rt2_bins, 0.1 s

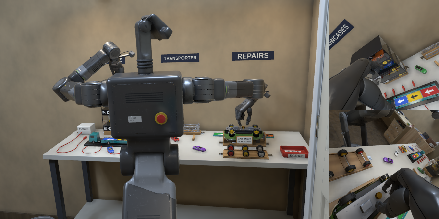R 453 -482 117, 0 0 -100, -37 93 0, 17, tips 15 25 125, 15 69 125, 6 44 74, -10 40 66, -21 39 59. L 476 194 365, 0 0 -100, -100 0 0, 96, tips 15 12 123, 21 -106 124, 4 -106 125, -13 -107 122, -28 -104 102. Base. Camera -1241 -144 669, 96 6 -26, 5 -100 -5

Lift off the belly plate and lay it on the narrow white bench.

0 127 124 129 128 128 116 212 128 128 128 128 128 128 128 128 128 128 128 128 128 128 128 128 128 128 128 128 128 0 128 128 128 128 128 128 128 128 128 128 128 128 128 128 128 128 128 128
